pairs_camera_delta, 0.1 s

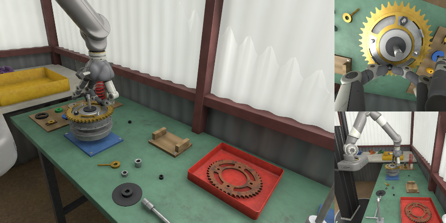R -260 -33 871, -5 90 44, -87 -25 42, 7, tips 0 -17 158, 30 120 161, 0 13 160, -30 118 163. Base. Camera 1243, 5 -90 -44

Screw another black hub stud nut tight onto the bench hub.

position x=+0 y=+1 z=+0 rotation rx=-1.2 ry=+24.3 rz=+11.8 grip=-7 thumb thumb_x=+0 thumb_y=+6 thumb_z=-3 index index_x=+0 index_y=-4 index_z=+3 middle middle_x=+0 middle_y=-8 middle_z=-4 ring ring_x=+0 ring_y=-3 ring_z=+2 | base forward=+0 left=+0 turn_left=+0.0
